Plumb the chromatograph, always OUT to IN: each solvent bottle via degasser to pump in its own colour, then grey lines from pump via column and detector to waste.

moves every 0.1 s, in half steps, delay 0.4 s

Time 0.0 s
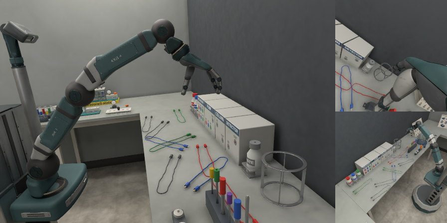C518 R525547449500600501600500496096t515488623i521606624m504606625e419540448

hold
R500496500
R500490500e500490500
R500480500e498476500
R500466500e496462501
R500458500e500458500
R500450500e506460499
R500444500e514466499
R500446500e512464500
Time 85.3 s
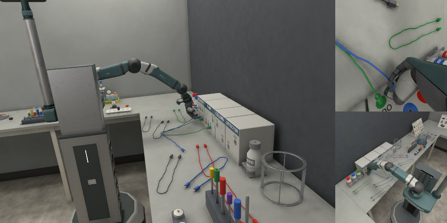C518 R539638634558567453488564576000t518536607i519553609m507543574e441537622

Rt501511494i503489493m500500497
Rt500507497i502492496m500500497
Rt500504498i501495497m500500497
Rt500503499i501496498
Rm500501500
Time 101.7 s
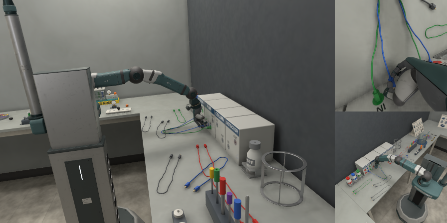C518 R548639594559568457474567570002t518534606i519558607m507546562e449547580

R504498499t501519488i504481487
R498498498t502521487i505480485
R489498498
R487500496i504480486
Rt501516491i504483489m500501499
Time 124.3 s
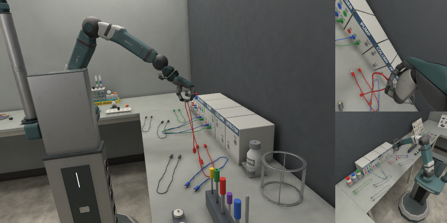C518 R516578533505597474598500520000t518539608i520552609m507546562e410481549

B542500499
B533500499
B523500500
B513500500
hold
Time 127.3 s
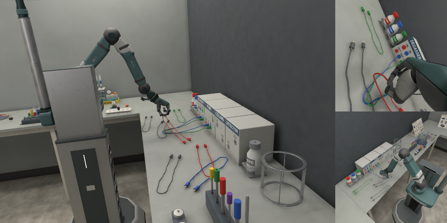C518 R483626614513596477585501552000t518539608i520552609m507546562e421494602

R480550532500492500500
R483546528500494500500
R484538525500494500500
R491522516
hold
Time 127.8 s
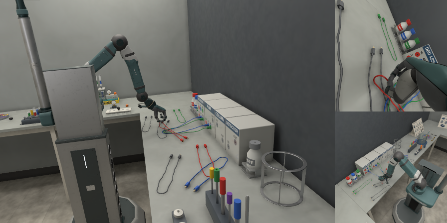C518 R477640624515597479581500559000t518539608i520552609m507546562e428504610

hold
R498500500500500500500
Rt501511493
R500500500t501506495i501496495m500499503
R500496500t500496499i499507498m499499506
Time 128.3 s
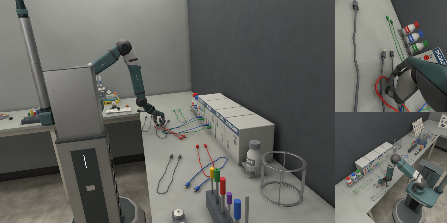C518 R475647628516597479578500562000t518539608i520552609m507546562e430508613

R502478498t499488499i497514499m499499509
R503460495500502500500t499485501i497515501
R508446486500504500500t499490501i498509501m500501504
R514442477500506500500t500496500m500500502
R517450472500508500500m500500502
R514464475500506500500
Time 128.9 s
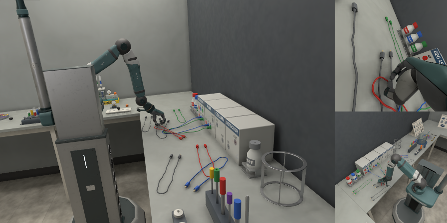C518 R475643628516597479579500562009t517530607i518564608m506544571e428505612

R508482486500504500500m500500501
Rm500499501
R502500498
hold
hold
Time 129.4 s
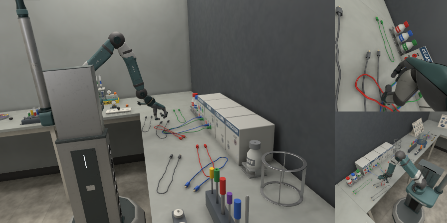C518 R478632623515597479582500558015t517526607i517568608m506544573e422496607

hold
R514496479495500497500t498490501i498512501
R533492457492500491500t498484510i498520514
R549490434488500488500t498482516i498519517
R558490420485498485500t500486514
R563494411481498483500t502492508i501503504
R564502408481498483500t500497503
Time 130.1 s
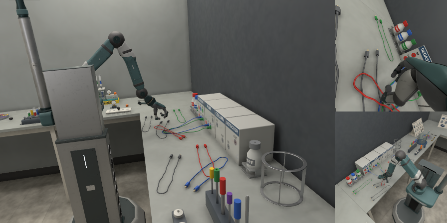C518 R479631621516596478582500558018t517524607i517570608m506543574e422496606

R564514408479498486500
R564524410479498486500t499500500
R563530413479498486500
R558532420479498488500
R545528435482498491500
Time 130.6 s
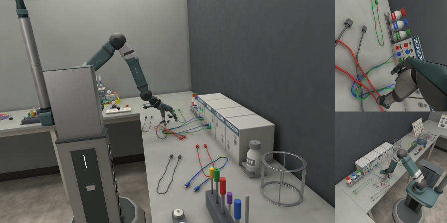C518 R496630599529589464581498559049t516503625i515590626m506543574e429501594

R532522453487498494500
R516510477
R505504493498500498500
R500500500500500498500
hold
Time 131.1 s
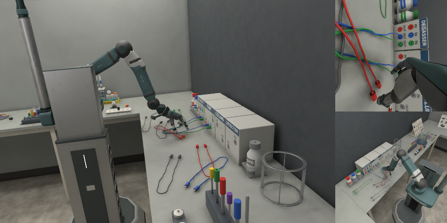C518 R511637579538578450579500561048t515503625i516590626m506543574e437512586

hold
R512504510500498500500
R523508522500496500500
R525512526500496500500
R520514521500496500500
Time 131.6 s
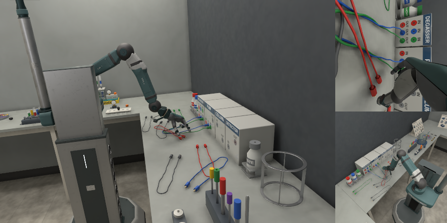C518 R512638577539577449579500561048t515503625i516590626m506543574e437513585

R512516512
R505520505
R500520502
R498518502
R498510500
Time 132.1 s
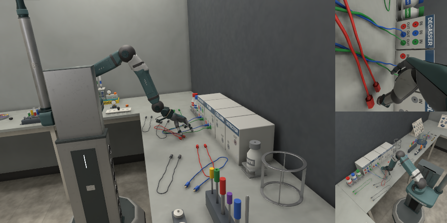C518 R517641581541577450577500563049t515503625i516590626m506543574e440518588

R493504497
R484502489500502500500i500499500
R472502481500504500500
R467500474500506500500
R466498472500506500500
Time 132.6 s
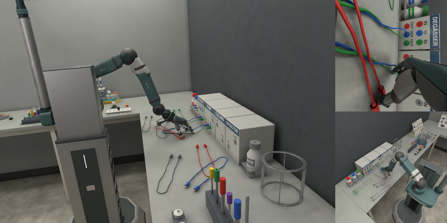C518 R517644582541577450577500563049t515503625i515591625m506543574e441520588

R469500473
R474498479500504500500
R488482490
R504468501500500500500
R523474512500496500500
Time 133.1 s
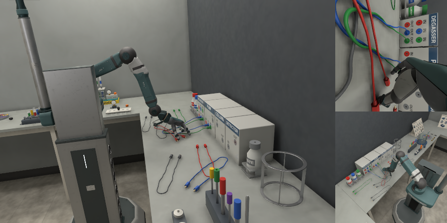C518 R510645576539577449580500560048t515503625i515590625m506543574e440518585

R530490517
R521498512
R507500505500498500500
R500498502
hold
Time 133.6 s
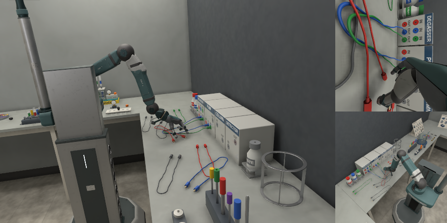C518 R510640576539576449580500560048t515503625i515590625m506543574e438515585

Rt500501499i500497496
Rt501506494i501488482
Rt501511485
Rt500510484i501492488
Rt500509488i501491497
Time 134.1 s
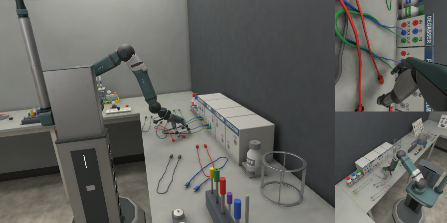C518 R512640577539576449579500561048t515503625i515590625m506543574e438515585

Rt501510495i501495500
Rt501509498i501495500
Rt500503499i500496500
hold
Rt500499500i500498500
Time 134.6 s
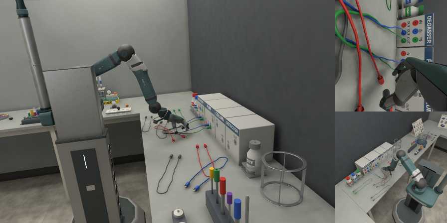C518 R512640577539577449579500561025t516518608i517572608m506543574e438515585

Rt500503500
Rt500500499i500498499
R500502500t500505499i501494498m500500498
R500514500t500501500i500498500m500501500
R500526500t501505499i501496499m500500498
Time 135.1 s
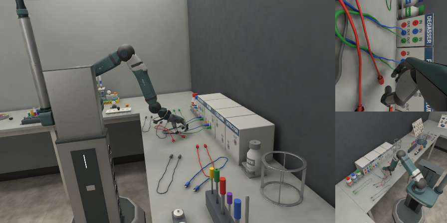C518 R512640577539577449579500561017t517524606i517568608m506543574e438515585

R500528500t500500501i499504501m500500501
R500524500
R498522500t500498501
R498522500i500501500
hold
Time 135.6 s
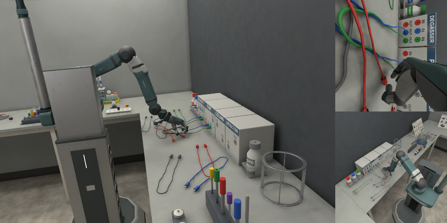C518 R512644577539577449579500561010t517528606i518564607m506543573e440518585

R500504500
hold
Rt501505500i501495500
hold
Ri500495500
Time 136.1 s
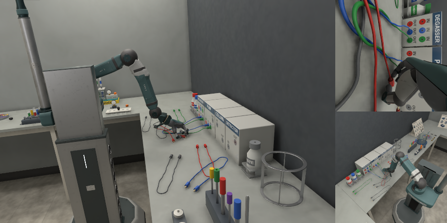C518 R512648577539577449579500561014t517527606i517568608m506543574e441522585

Ri500495500
Rt500501500i500495500
Rt500502500i501495500
Rt500502498i500497498
Rt501511494i502489493m500500498
Rt502519489i504482488m500500497
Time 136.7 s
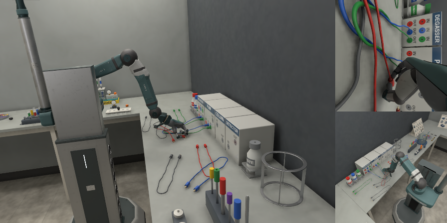C518 R512648577539577449579500561006t518531606i518561608m506543574e441522585

Rt502515493i503486492m500500497
Rt501512495i502488494m500500497
Rt501509497i502490496m500500497
Rt501509496m500500497
Ri502490495m500500497
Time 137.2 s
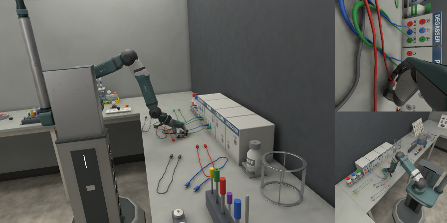C518 R512648577539577449579500561002t518534605i519558606m506543571e441522585

hold
R500490500t501513493i502487492m500500497
R500468500t501509495i502490494m500500497
R501448506498496502500
R504438520495492505500m500501498
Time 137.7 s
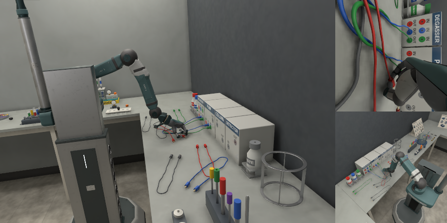C518 R512648577539577449579500561002t518534606i519558608m506543567e441522585

R509440537489484508500
R514450554486476513500
R517460566483472516500
R517470570481470516500
R516482572481468516500
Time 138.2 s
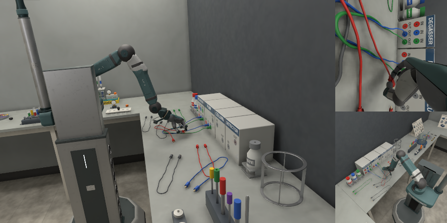C518 R513637580540576449577503564002t519534606i519558607m506544563e436511588

R516492572483468516500
R516498572483468516500
R515500570482468514500
R514500573482468514500m500501500
R514500573484468513500
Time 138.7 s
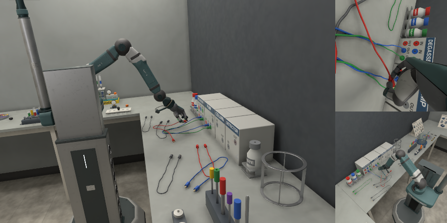C518 R517629597544573448555524580002t519534606i519558607m506544563e433507596

R516500572484468513500t500510495i501489494
R516500572484468513500t501513493i502487492
R516504572484466513500t501515491i503485490
R514512573484466513500t501518490i504483488
R516524572484466513500t501520489i504481487
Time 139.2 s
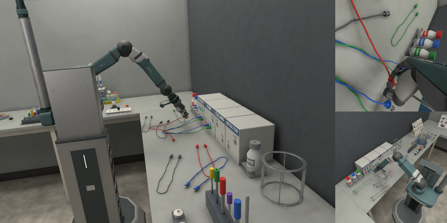C518 R521629615549571450527543586002t519534606i519558607m506545563e434511605

R516536572486466511500t502521487i505479485
R521540567488470510500
R533536555489476508500
R540524539493484505500
R543512522
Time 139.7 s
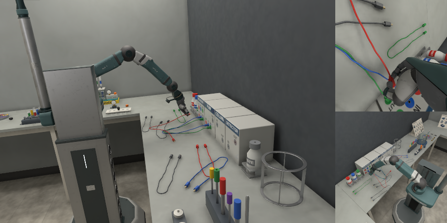C518 R526632633556570455495557582002t519535605i519558607m506545563e438522614

R533502512
R517500503
Rt501519488i505480485
Rt500515491i504483488m500500499
R500498500500498500500t500511494i503486491m500501498
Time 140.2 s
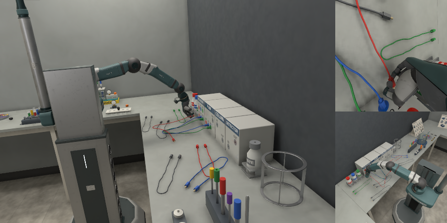C518 R535639644558570459480562576001t519535605i518558607m506545563e441540619

Rt499508497i502490494
Rt499508496m501500500
Rm500499501
hold
R502500502
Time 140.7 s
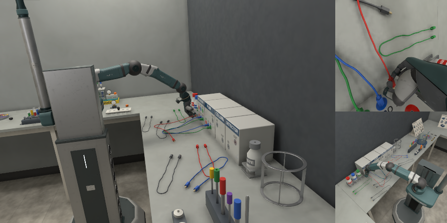C518 R536639644559570459479562576002t519535605i518558607m506546561e442540619

R509500504498498502500
R511502504497498505500
R508502500
hold
hold
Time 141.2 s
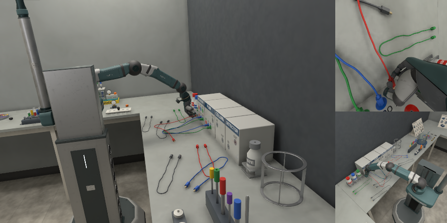C518 R536639644559570459479562576002t519534606i518558608m506545562e442542619

hold
R504500501502500498500
R511500502503502495500
R513500502
R511500502
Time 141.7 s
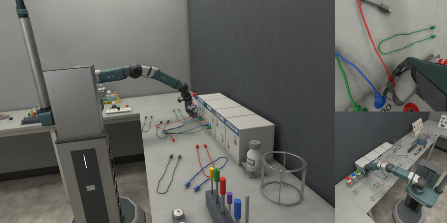C518 R538639645558571459477562575002t519534606i518558608m506545562e442545619

R506500501
hold
Rt500510496i503488493m500500501
Rt500512494i503486491
Ri501487491
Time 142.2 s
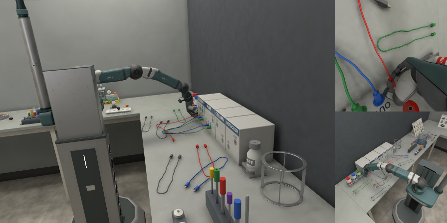C518 R540639645559570459479562576002t519534606i518558607m506545562e443547619

R500502500500500500500t500512494i499489492
Rt500513493i501487491
Rt501514493i503486491
Rt501516492i503484489
R502500502502504498500t501514493i503485490
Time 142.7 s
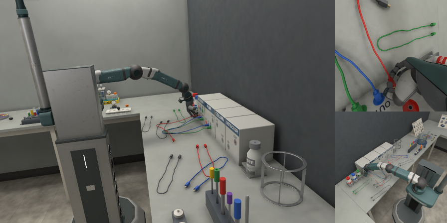C518 R540639645559570459479562576002t518534606i520557607m506545563e443547619

R502498502504506497500t501516492i504484489
R502498502504506497500t501518490i504482487
R502498502504506497500t502520488i505480485
Rt502521487i505479484
hold
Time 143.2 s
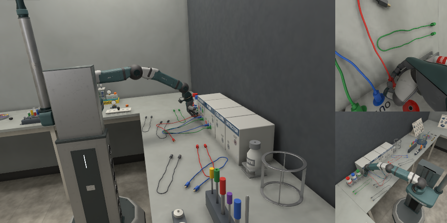C518 R540639645559570459481561577002t519534606i519557607m506545563e443547619

hold
R506498501
R509498502
R511498502
hold
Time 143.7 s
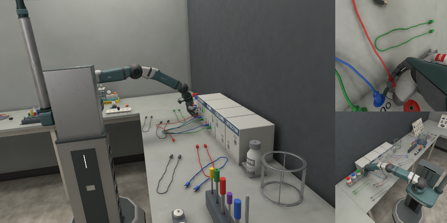C518 R540639645558570458484560578002t519535605i519558607m506545563e442546619

hold
R506496501
hold
hold
hold
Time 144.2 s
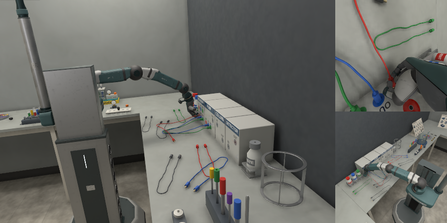C518 R541640646558570458484560578001t520535605i519558607m506545563e443548619

hold
R502498500t499511495i502488493
R500500502t500499500i500499500
Rt500498500i499502500
R498502500t500496500i499504500
R490502500t500496501
R479500498502502500500t500497500
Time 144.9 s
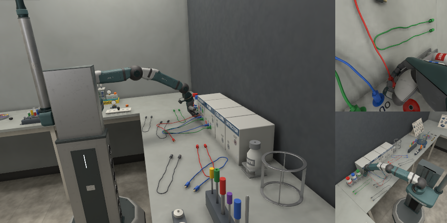C518 R541639646558570458484560578002t520535605i519558607m506545563e443548619

R477498498502506502500i500502500
R482498499502508502500t499500500m500499505
R490500500t498500500m500499506
Rt498500501i500501500m500500506
Ri499501500m500500506
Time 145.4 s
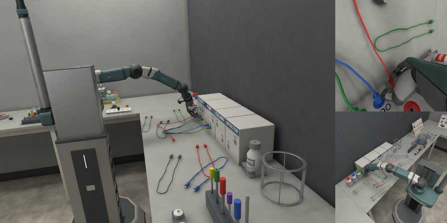C518 R539640645558570458485560579009t520530606i518562607m506545563e442543619

Rt499505500i500495500m500499506
Rt499505500i500495500
Rm500500502
R500500500500500500500t500502500i501495500
hold
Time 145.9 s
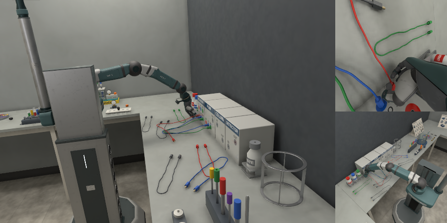C518 R537639645556571457487559580009t518530606i518564608m506544571e442541619

Rt500502500i501495500
Rt500503500i500495500
Ri500496500
Rt500499500i500499500
Rt500506496i501493496m500500498
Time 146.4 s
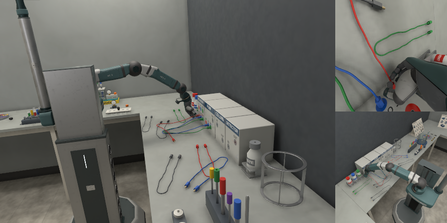C518 R537640645556571457487559580000t518535606i519556608m506543574e442541619

Rt502513492i503487491m500500497
Rt502517490i504484489m500500497
Rt502517490m500500497
Rt501513493i503488492m500500497
Rt501509496i502492495m500500497
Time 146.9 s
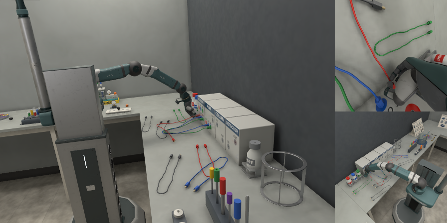C518 R537640645556571457487559580000t518536606i519552608m506543573e442541619

Rt500505498i501495497m500500497
Rt500503499i501496498m500500497
hold
R502494502t500504498m500500501
R504490501t500505498i501495497
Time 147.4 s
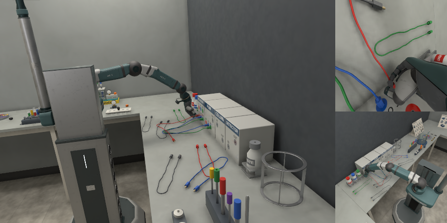C518 R537640645556571457487559580000t518537606i519552608m507544568e442541619

R509492502t500506497i501494496
R514496501
R516498501500502500500t500507497i501493496
R518496501
R520496500t500508497i501492496
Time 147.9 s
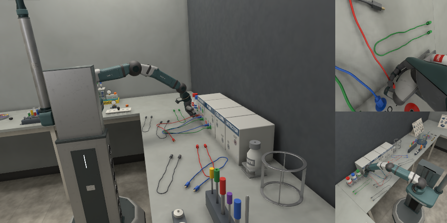C518 R537638645556571457487559580000t518537606i520552608m507544568e442541619

R522498500
R518498499t499509496i499491495
hold
Rt499510495m500500499
R513496502i498490494
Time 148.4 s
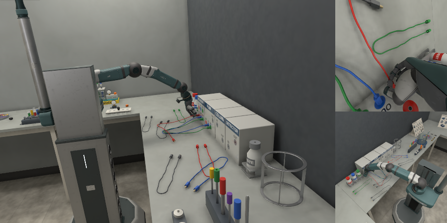C518 R539638645556571457487559580000t520537606i522552608m507544568e442545619

hold
R505498503t499511494i499488493m500501499
R498496500
R496498501t500513494i503487491m500500499
R498498500
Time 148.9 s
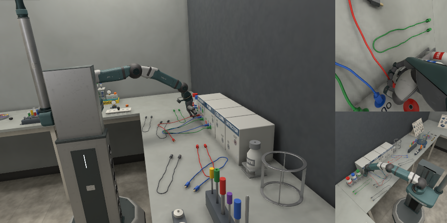C518 R539639645556571457487559580000t520538606i521553608m507544567e442545619

Rt500513492i503486490m500500499
hold
Rt500514492m500500499
Rt499509495i502492493m500500501
Rt498499500i500504497m500501504
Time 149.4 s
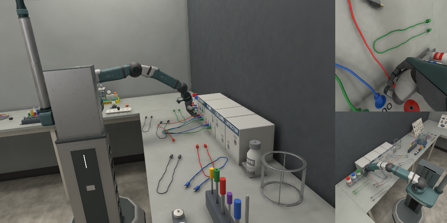C518 R539639645556571457488559580000t520538606i519553609m507544566e442543619

Rt498491502i499512499m500500505
Rt498489503i498512500
Rt499490502
Rt499497499m499499505
Rt500500498
R498498500t500501499m500500503
R487490507500498500500
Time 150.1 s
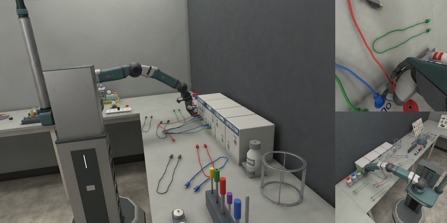C518 R539638645556571457488558580012t517528608i517565608m507544570e442543619

R476478511500496500500i500499500
R465472511500496500500
R458470506
R449466499500498500500
R442462493500498500500
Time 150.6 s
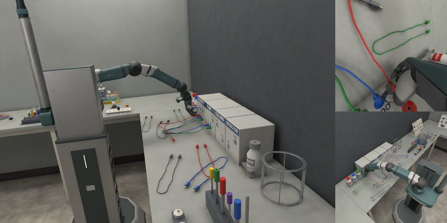C518 R536636646557571458487559580012t517528607i517566608m506544574e441539619

R448466492500498500500
R462478495
R481490497
hold
hold
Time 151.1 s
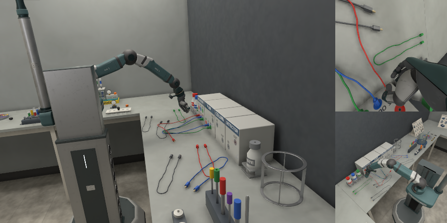C518 R524628646558570459485558580012t517528607i517566608m506544574e435520619

hold
hold
R494502481502506500500t500498500i500502500
R488504459506516497500
R484506438511526494500
R480510424513532492500
